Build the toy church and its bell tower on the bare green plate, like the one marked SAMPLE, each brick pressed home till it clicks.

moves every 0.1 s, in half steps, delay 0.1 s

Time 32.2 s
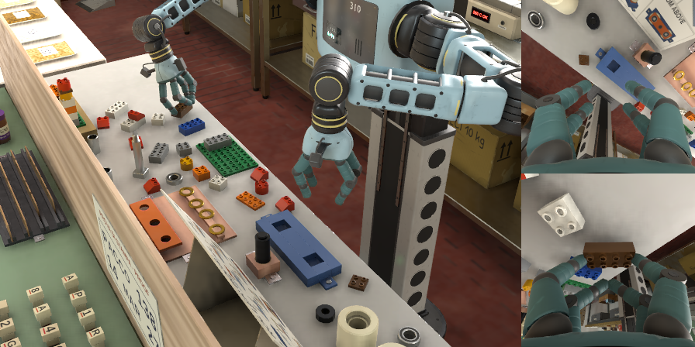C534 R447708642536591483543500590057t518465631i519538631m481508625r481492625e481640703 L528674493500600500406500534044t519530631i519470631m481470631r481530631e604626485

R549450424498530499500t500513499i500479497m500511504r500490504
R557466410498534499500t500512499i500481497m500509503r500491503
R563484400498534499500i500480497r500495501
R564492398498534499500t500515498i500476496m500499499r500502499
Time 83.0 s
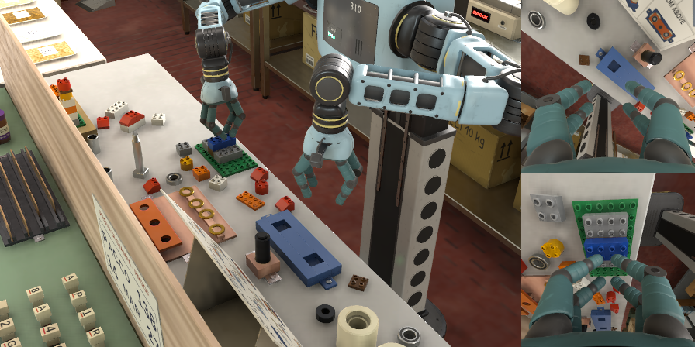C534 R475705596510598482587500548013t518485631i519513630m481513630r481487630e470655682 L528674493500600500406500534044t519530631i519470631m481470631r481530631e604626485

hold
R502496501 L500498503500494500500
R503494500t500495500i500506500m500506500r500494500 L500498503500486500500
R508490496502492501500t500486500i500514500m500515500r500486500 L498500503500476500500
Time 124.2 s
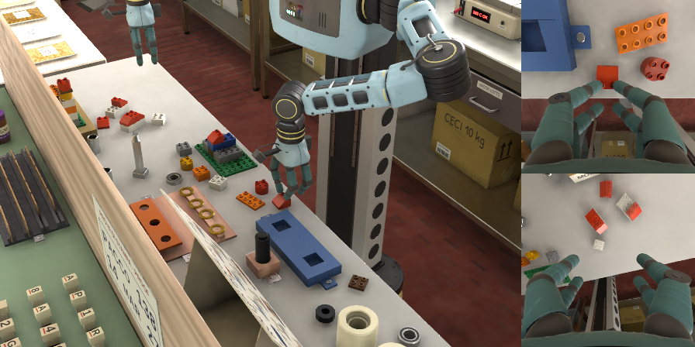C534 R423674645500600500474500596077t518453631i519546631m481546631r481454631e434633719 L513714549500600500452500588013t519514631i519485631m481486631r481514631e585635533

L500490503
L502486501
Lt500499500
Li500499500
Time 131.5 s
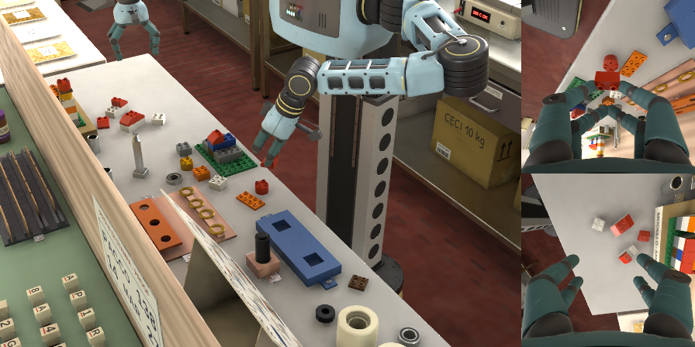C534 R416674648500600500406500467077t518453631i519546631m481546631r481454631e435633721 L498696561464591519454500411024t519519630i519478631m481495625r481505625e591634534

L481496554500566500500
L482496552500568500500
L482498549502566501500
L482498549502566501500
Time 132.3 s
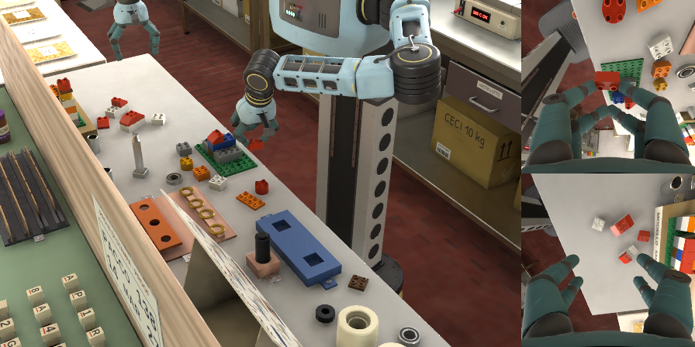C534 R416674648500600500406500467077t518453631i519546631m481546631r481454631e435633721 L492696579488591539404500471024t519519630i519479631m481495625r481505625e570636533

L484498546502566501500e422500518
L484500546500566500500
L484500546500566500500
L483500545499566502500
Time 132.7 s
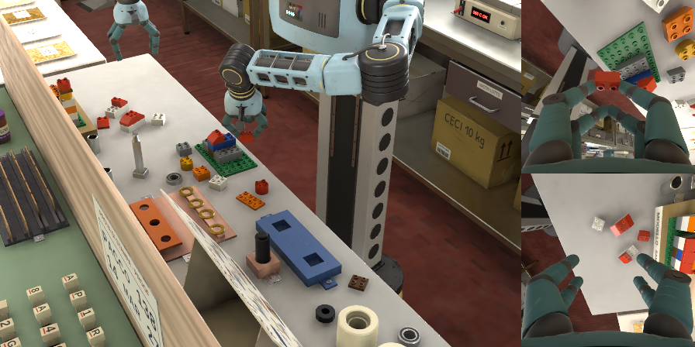C534 R416674648500600500406500467077t518453631i519546631m481546631r481454631e435633721 L488696589508591540402501518024t519519630i519478631m481495625r481505625e552637537

L483500545500566503500
L484502543500566503500
L484506543500566500500
L484508541500564500500
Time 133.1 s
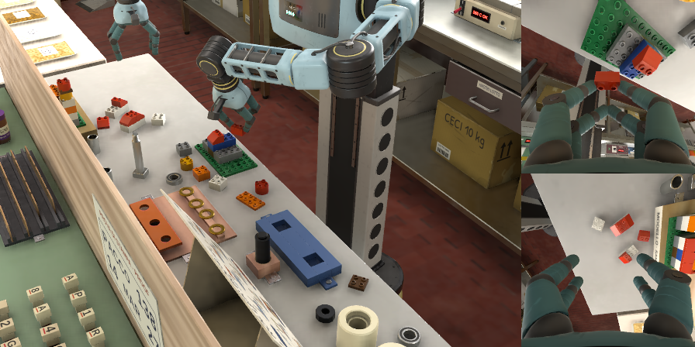C534 R416674648500600500406500467077t518453631i519546631m481546631r481454631e435633721 L485696597523591533418500557024t519519630i519478631m481495625r481505625e538638545

L486510535500558500500
L488510529500550503500
L492514519500536503500
L499516512500524500500
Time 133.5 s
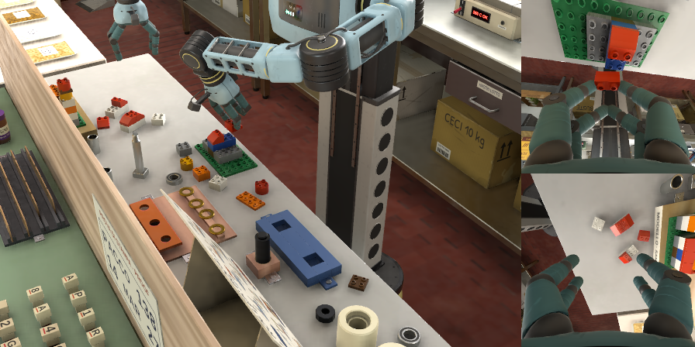C534 R416674648500600500406500467077t518453631i519546631m481546631r481454631e435633721 L482698603534591523443500582024t519519630i519479631m481495625r481505625e529638553

L502512504500512500500
hold
hold
hold
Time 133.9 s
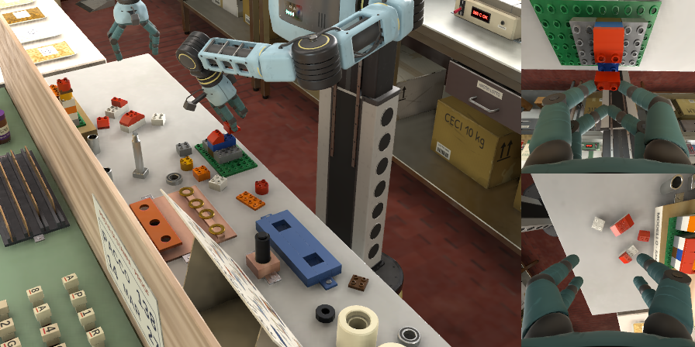C534 R416674648500600500406500467077t518453631i519546631m481546631r481454631e435633721 L481700603536591521450500587024t519519630i519478631m481495625r481505625e528639554

hold
hold
Lt500472488i500544472
hold
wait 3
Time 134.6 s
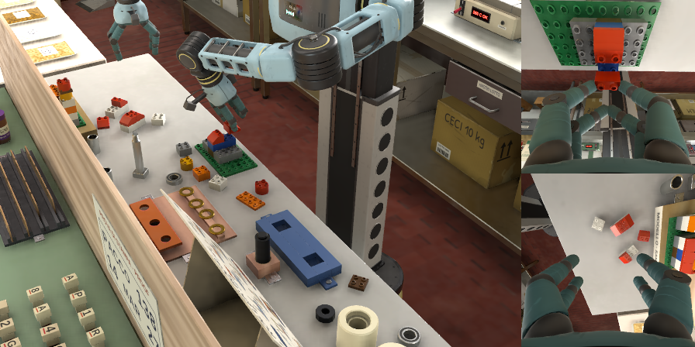C534 R416674648500600500406500467077t518453631i519546631m481546631r481454631e435633721 L481700603536591521450500587024t519519631i519479631m481495625r481505625e528639554

L495506496497502500500
L488512493496502502500
L485514493
L489512494
L495508496
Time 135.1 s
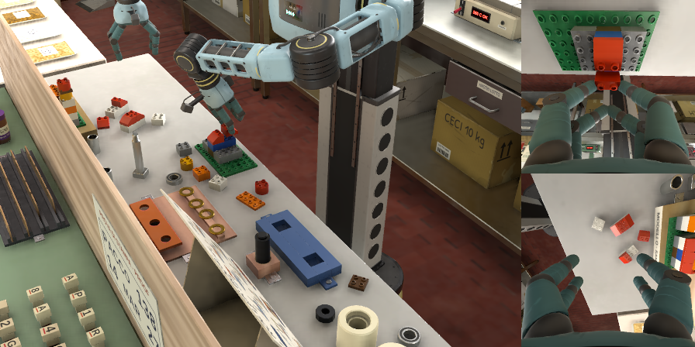C534 R416674648500600500406500467077t518453631i519546631m481546631r481454631e435633721 L479702602535592519451501587024t519519631i519479631m481495625r481505625e526640556

L500506497
L503506500
L503506500
L503508500
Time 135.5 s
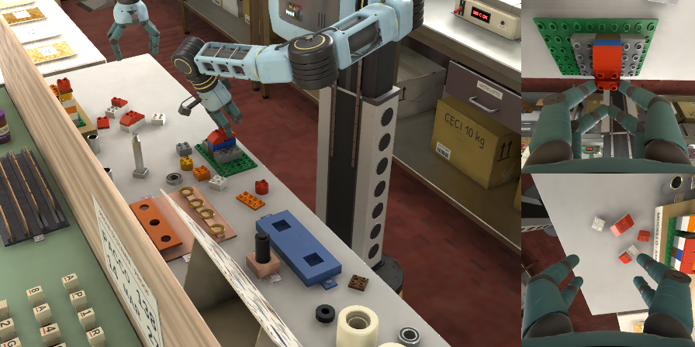C534 R416674648500600500406500467077t518453631i519546631m481546631r481454631e435633721 L478703602535592519451501587024t519519631i519479631m481495625r481505625e526640556

L503512500
L504518501
L504522501
L504518501
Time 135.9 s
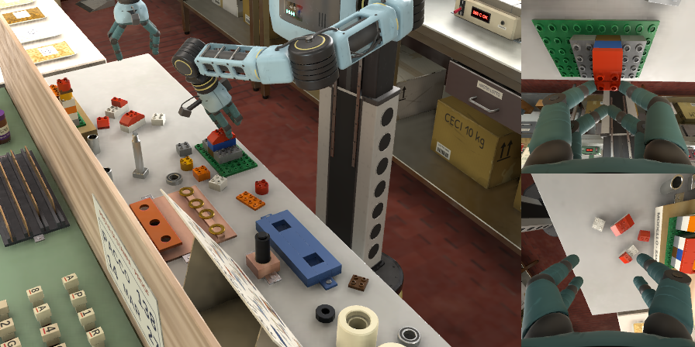C534 R417674648500600500406500467077t518453631i519546631m481546631r481454631e435633721 L478705602535592518450501587024t518519631i519479631m481495625r481505625e526641556

L504518501t500471485i500543474
hold
hold
hold
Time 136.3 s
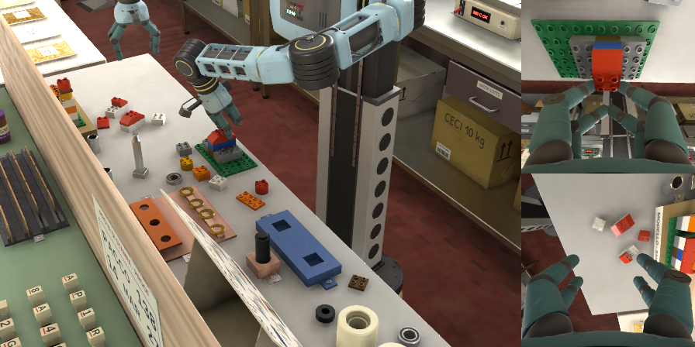C534 R417674649500600500406500467077t518453631i519546631m481546631r481454631e435633721 L478705602534592518450501587024t518518630i519478631m481495625r481505625e526641556

hold
R487502477500488500500e487506477 L504510498t500485495i500525491m500513493r500487493
R470510457500476500500e476516453 L504504498t500501500i500501500m500501500r500501500
R460540444500464500500 L504502498t500502500i500498500m500498500r500502500
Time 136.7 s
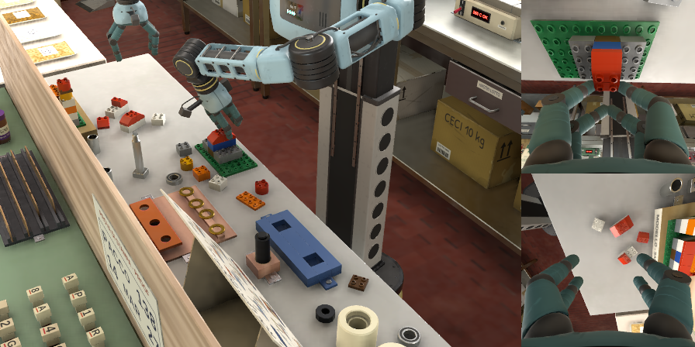C534 R414674645501600500408500461077t518453631i519546631m481546631r481454631e433634717 L478705602534592518450502587026t518519630i519477631m481494626r481506626e526641556

R463574446500454500500 L504498498t500504500i500496500m500496500r500504500
R475602460499448502500 L504492501t500507500i500493500m500487502r500512502
R484614478500446503500 L507486501t501508501m500484504r500515504
R493612489500450503500 L512472494t501504501i500499500m500485504r500515504
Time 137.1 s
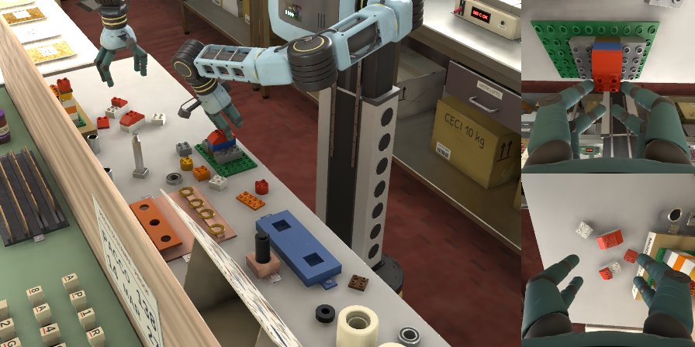C534 R408691637501600501424501435077t518453631i519546631m481546631r481454631e431641710 L478704602535592519451501587039t518527630i519471631m481484628r481516628e526640556

R496602495499456502500 L519458482499500502500m500490503r500510503
R498580496499468502500 L539448457496500505500m500494501r500507501
R502556497499478502500 L558446431495500509500m500496501r500504501
R504528498 L574450415493500512500
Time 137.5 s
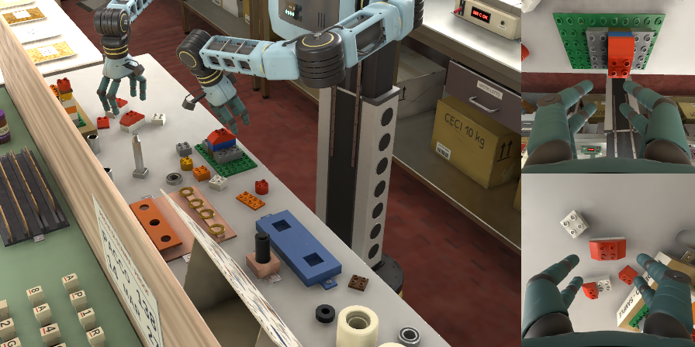C534 R407706636501600501440501420077t518453631i519546631m481546631r481454631e431645708 L482697597533593517451501587040t519528631i519472631m481475631r481526631e529637552

L580456410493500512500
L581460409493500512500m500499500r500501500
L580464407493500512500
L581468406493500512500e618476460
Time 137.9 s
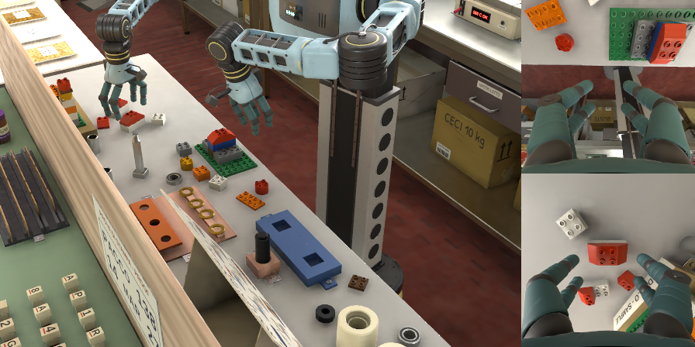C534 R407708636500600501442501418077t518453631i519546631m481546631r481454631e431646708 L496689581524596513450500587039t519528631i519472631m481473631r481527631e548631539

L582470404491500511500e622474471
L582472404493500509500
L582472404491500511500
L582472404493500512500
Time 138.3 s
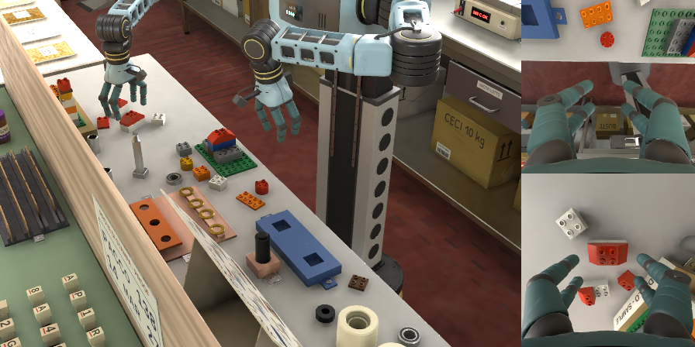C534 R407708636500600500442501419077t518453631i519546631m481546631r481454631e431646708 L512683561515599508450500586039t519528631i519472631m481472631r481528631e577627532

L582472404493500512500
L582474404493500512500
L581474406491502511500
L578474409491500511500
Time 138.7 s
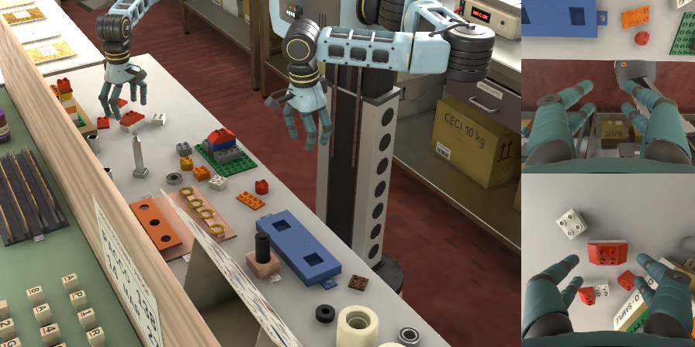C534 R407708636500600500442501419077t518453631i519546631m481546631r481454631e431646708 L525679546507600505450499586039t519528631i519472631m481472631r481528631e594627535

L575474414493500509500
L562478427494500508500
L549484444495500506500
L529490467
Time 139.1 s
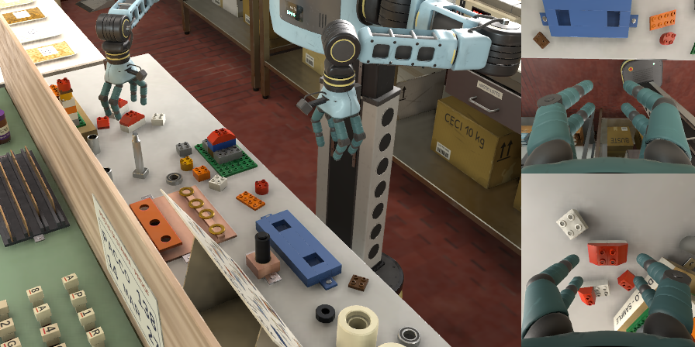C534 R407708636500600501442501419077t518453631i519546631m481546631r481454631e431646708 L538674530500600501450499586039t519528631i519472631m481472631r481528631e613628543

hold
L504498498
hold
hold
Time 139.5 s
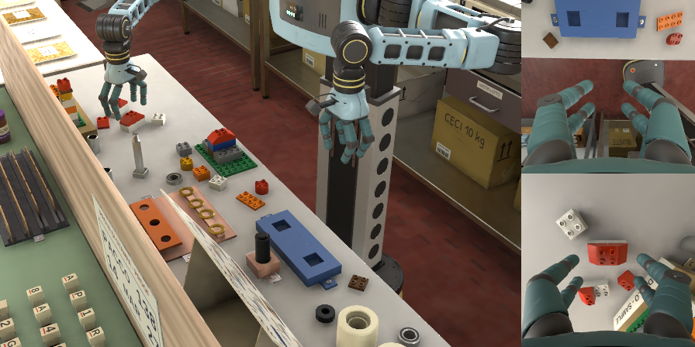C534 R407708636500600501442501419077t518453631i519546631m481546631r481454631e431646708 L540674528500600500450500586039t519528631i519472631m481472631r481528631e614628543

R500512503
R500526503499500502500
R500536503
R500536503
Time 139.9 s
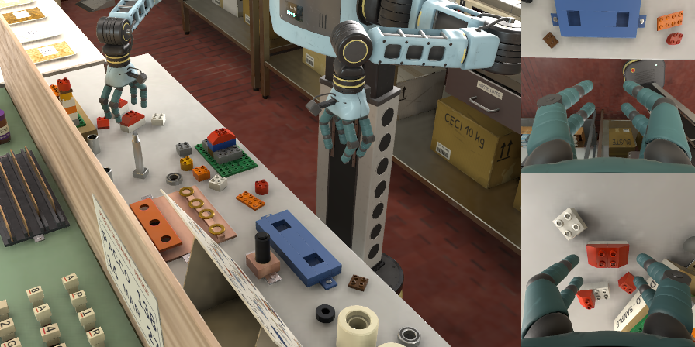C534 R407711636500600500442500419077t518453631i519546631m481546631r481454631e431646708 L540674528500600500450500586039t519528631i519472631m481472631r481528631e614628543

R500530503
R502522501t500507500i500494500m500494500r500505500
R502512501t500513500i500488500m500488500r500511500
R502506501t500513500i500488500m500488500r500511500
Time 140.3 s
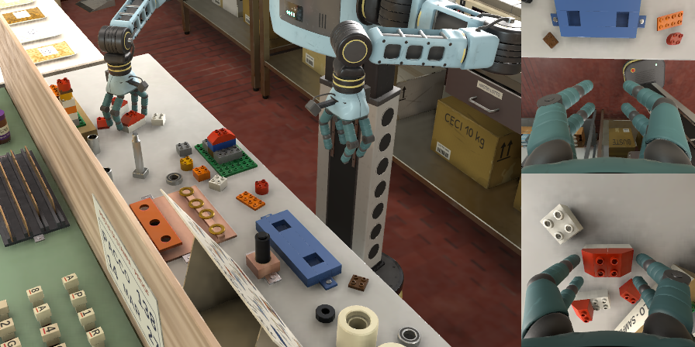C534 R407716636500600500442500419071t518457631i519544631m481544631r481456631e432648708 L540674528500600500450500586039t519528631i519472631m481472631r481528631e614628543

Rt500510500i500488500m500488500r500511500
Rt500505499i500491499m500493499r500506499
Rt500517497i500473495m500478495r500522495
Rt500528493i500457486m500465487r500536487
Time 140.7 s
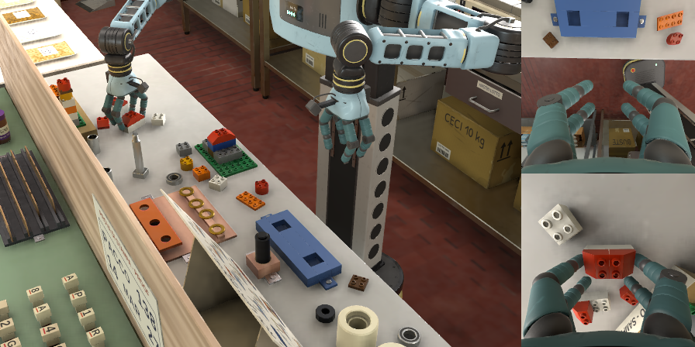C534 R407717636500600500442500419058t518464631i519538631m481528630r481471630e432648708 L540674528500600500450500586039t519528631i519472631m481472631r481528631e614628543

R502496501t500531491i500453482m500465485r500536485
R502492501t500534489i500451480m500476488r500525488
R503474500t500529493i500458486m500495499r500505499
R510458497t501522495i500466491m500503502r500497502
